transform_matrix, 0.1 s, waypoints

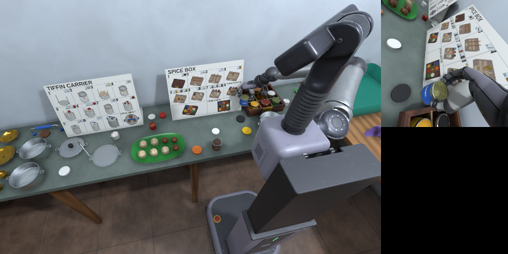R 494 -82 134, 0 0 -100, 64 77 0, 40, tips 13 12 104, 21 64 105, 5 64 105, -8 36 47. Base. Camera -262 360 916, 61 -11 -78, -20 -98 -2
matrix: -0.771 0.637 0.001 0.494 0.637 0.771 0.000 -0.082 -0.001 0.000 -1.000 0.134; gripper: 0.040; thumb: 0.013 0.012 0.104; index: 0.021 0.064 0.105; middle: 0.005 0.064 0.105; ring: -0.008 0.036 0.047
base: 0.000 0.000 0.000

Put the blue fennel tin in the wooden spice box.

matrix: -0.769 0.640 0.000 0.494 0.640 0.769 -0.002 -0.081 -0.001 -0.002 -1.000 0.134; gripper: 0.026; thumb: 0.014 0.027 0.102; index: 0.019 0.057 0.104; middle: 0.005 0.057 0.103; ring: -0.008 0.035 0.047
base: 0.002 -0.032 0.002
